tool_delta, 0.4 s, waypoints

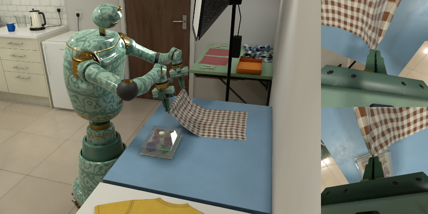R 23 717 1492, 20 98 -7, 93 -21 -30, 2. L 124 715 1802, 23 97 -5, -94 23 23, 2. Base. Camera 1638, -1 43 90, 100 2 0

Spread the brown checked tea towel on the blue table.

R500450532521500500501 L496551533479502505501 B500500500
